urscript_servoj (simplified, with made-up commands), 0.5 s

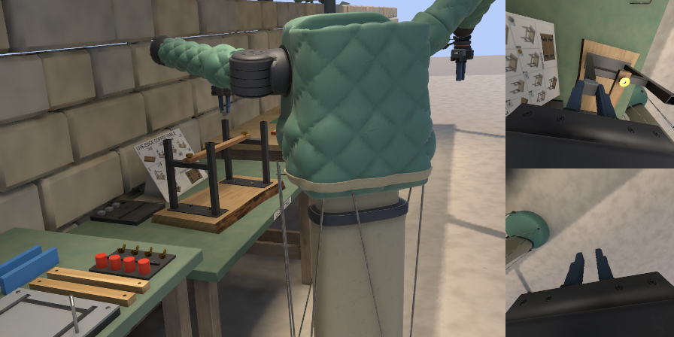R joints 3 132 -35 107 -50 55 136, 507 -771 1221, 0 0 -100, 55 -84 0, 22. L joints 99 26 -111 69 104 -77 -4, 978 164 1104, 0 0 -100, -68 -73 0, 24. Torso joints 799. Base. Camera -1428 602 1491, 94 -22 -27, -24 -97 -6
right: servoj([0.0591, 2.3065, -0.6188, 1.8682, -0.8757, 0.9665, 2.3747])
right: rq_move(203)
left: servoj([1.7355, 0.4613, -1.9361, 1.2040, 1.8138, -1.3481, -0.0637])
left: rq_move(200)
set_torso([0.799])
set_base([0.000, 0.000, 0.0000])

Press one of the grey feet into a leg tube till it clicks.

right: servoj([0.0583, 2.3050, -0.6189, 1.8667, -0.8759, 0.9663, 2.3740])
left: servoj([1.7312, 0.4546, -1.9368, 1.1962, 1.8134, -1.3446, -0.0701])
left: rq_move(254)
set_base([0.000, 0.000, -0.0010])
